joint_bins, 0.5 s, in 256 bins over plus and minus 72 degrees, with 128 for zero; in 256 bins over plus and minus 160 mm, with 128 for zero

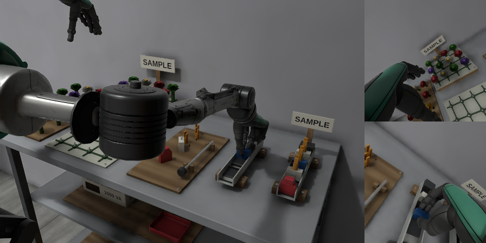R joints 79 88 -82 85 89 -40 4, 518 -557 62, 3 1 -100, 99 -12 3, 17, tips 15 31 124, 24 62 126, 7 63 125, -10 43 56, -22 41 51. L joints 119 15 -79 92 75 -97 75, 495 -55 335, 0 0 -100, -100 0 0, 96, tips 15 12 123, 21 -106 124, 4 -106 125, -13 -107 122, -28 -104 102. Torso joints 231. Base. Camera -249 -764 514, 80 41 -43, 46 -89 -1

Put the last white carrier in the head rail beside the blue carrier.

129 122 133 164 68 89 230 92 128 122 128 128 136 128 128 135 128 128 126 133 128 127 132 128 128 128 128 128 128 128 255 128 128 128 128 128 128 128 128 128 128 128 128 128 128 128 128 128 128 128
